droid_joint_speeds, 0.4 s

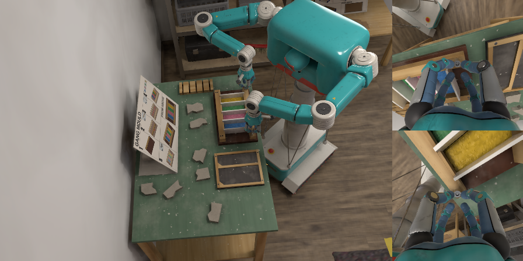R joints 72 59 -76 140 79 -85 -146, 284 -188 68, 0 0 -100, -46 -89 0, 22, tips 0 -18 123, 18 0 123, 0 18 123, -18 0 123. L joints 85 25 -77 82 -93 84 154, 467 31 67, 0 0 -100, 16 99 0, 22, tips 0 18 123, 18 0 123, 0 -17 123, -18 0 124. Torso joints 441. Base. Camera 1224 668 1509, -32 -47 -82, -73 67 -11

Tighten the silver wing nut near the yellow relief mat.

[-0.04, -0.02, -0.01, -0.02, -0.05, 0.00, 0.17, 0.83, 0.000, 0.000, 0.000, 0.000, 0.000, 0.000, 0.000, 0.000, 0.000, 0.000, 0.000, 0.000, -0.02, -0.01, -0.01, -0.01, -0.01, -0.02, -0.06, 0.83, 0.000, 0.000, 0.000, 0.000, 0.000, 0.000, 0.000, 0.000, 0.000, 0.000, 0.000, 0.000, 0.000, 0.000, 0.000, 0.000]
